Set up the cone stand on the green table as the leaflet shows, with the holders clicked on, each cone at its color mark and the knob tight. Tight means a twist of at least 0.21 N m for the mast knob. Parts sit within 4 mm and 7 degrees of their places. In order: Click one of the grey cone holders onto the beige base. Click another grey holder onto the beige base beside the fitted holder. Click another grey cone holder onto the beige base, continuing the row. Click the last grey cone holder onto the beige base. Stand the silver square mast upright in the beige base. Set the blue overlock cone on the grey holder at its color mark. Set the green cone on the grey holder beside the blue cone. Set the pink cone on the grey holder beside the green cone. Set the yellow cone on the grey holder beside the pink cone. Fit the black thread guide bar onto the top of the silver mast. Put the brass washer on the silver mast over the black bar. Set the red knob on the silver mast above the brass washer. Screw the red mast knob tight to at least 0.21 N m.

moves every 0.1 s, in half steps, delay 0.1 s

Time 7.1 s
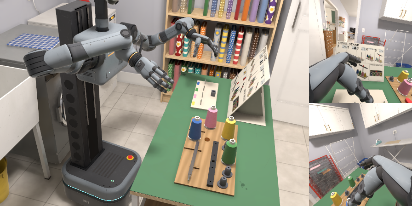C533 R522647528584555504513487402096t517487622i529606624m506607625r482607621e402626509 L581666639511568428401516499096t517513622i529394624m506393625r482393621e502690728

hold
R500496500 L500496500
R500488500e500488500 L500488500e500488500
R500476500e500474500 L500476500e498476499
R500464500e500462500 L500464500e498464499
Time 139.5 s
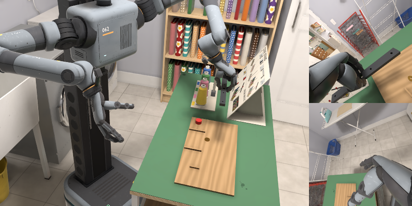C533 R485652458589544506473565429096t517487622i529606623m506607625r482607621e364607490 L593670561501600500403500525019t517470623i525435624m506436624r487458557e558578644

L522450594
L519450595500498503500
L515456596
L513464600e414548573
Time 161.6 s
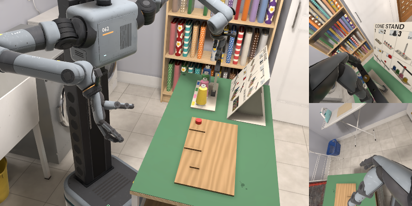C533 R485652458589544506473565429096t517487622i529606623m506607625r482607621e364606490 L597659626501600501460501409096t517513622i529396624m506394625r487460567e537580670

L487464490500502500500t500489502i499510500m500511500
L461466472500510500500t500485501i499508499m500511500
L433482452500516500500t500488500m500511500
L419496441500518500500t500491499i499506499m500512500
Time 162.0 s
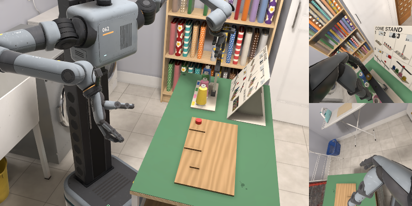C533 R485652458589544506473565429096t517487622i529606623m506607625r482607621e364606490 L593654623501600500457501410078t517501624i528408626m506405625r487460567e535579671

L420506434500520500500t500490500i499511500m500512500
L430522427502520501500t500489500i499512500m500510500
L444538422500520503500t500495500i500505500m500505500
L462556422500518503500t500497500i500504500m500503500
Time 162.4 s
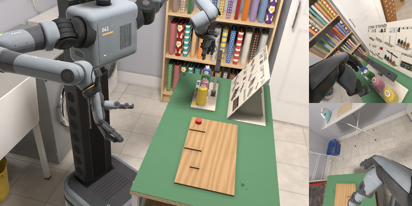C533 R484652458589544506473565429096t517487622i529606623m506607625r482607621e364606490 L576655609501600501444501417053t517488624i527419625m506420625r487460567e540580668

L478566421499516502500t500497500
L488574422499516502500t500498500m500503500r500500499e576546420
L493576425500514500500t499500500m500501500r500500501
L494576427498514499500t500499500r500500501
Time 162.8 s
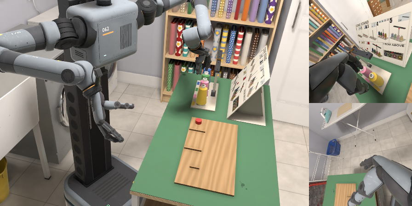C533 R485652458589544506473565429096t517487622i529606623m506607625r482607621e364606490 L570669592500600501434501425045t517484624i526422625m506423625r487460566e557590654

L494578427499514502500m500499500
L496576425499514502500
L496576428500514500500
L496574431498512499500
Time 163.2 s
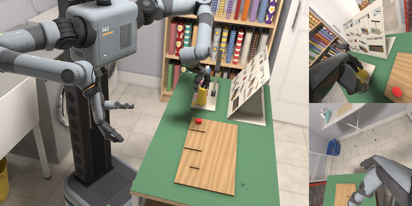C533 R485652458589544506473565429096t517487622i529606623m506607625r482607621e364606490 L569686575500600501426501432045t517484624i526423625m506423625r487460567e567602635

L495568432497512500500
L495552448497510500500
L498536468500508500500
L500520484
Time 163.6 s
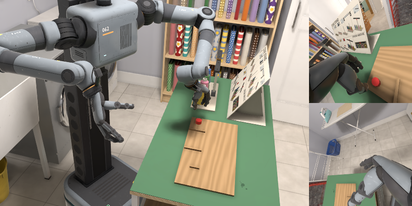C533 R485652458589545506473565429096t517487622i529606623m506607625r482607621e364606490 L568700561500600501421501439045t517484624i526423625m506423625r487460567e569613620

L499508494
hold
L500500500
hold
hold
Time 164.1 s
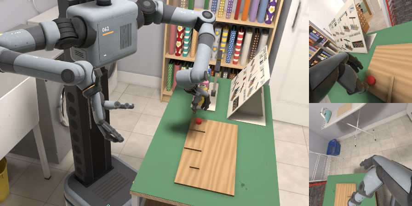C533 R485652458589544506473565429096t517487622i529606623m506607625r482607621e364606490 L568703559500600502420501440045t517484624i526423625m506423625r487460567e569615618

L501520498
L504542498
L504554498
L504556498497502500500t500497500i500503500m500503500
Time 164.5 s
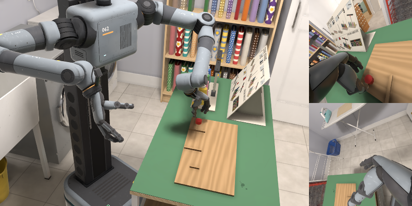C533 R485652458589544506473565429096t517487622i529606623m506607625r482607621e364606490 L569709559500600502420501440045t517484624i526423625m506423625r487460567e569618617

L501548498t500492500i499509500m500509500
L500534500t500488500i499512500m500512500
L500518500t500498500i500501500m500502500r500500499
Lt500492498i500504499m500504498r500500498
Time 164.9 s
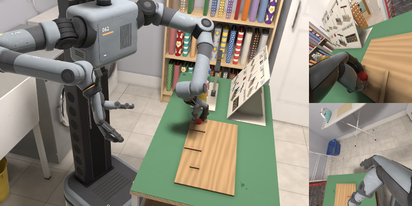C533 R485652458589544506473565429096t517487622i529606623m506607625r482607621e364606490 L569718559500600501419500441027t517475624i525432625m506432625r487460567e568623614

Lt501486496i500506498m500506497r500500497
Lt502481495i499511498m500510497r500500497
Lt502484496r500500497
Lr500500497
